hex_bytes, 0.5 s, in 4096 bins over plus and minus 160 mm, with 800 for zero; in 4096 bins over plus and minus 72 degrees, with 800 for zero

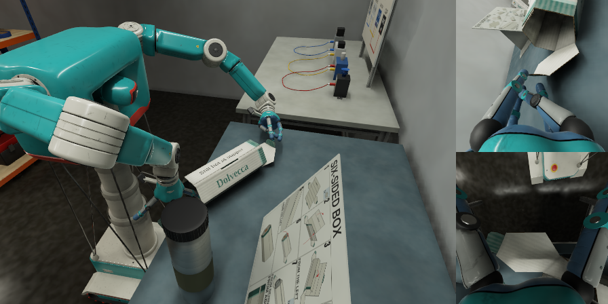R -184 639 550, -5 100 -2, 90 5 44, 126, tips 0 -105 99, 104 0 100, 0 105 98, -104 0 100. L 151 571 831, 2 20 -98, -97 22 3, 0, tips 0 -21 112, 18 0 131, 0 -25 131, -18 0 131. Base. Camera 1430, -1 60 80, 100 2 0

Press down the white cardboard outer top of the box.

8008008008008008000008008008008008008008008008008008008009E87B27CE80C7E281AFFF800800800800800800800800800800800800800800800
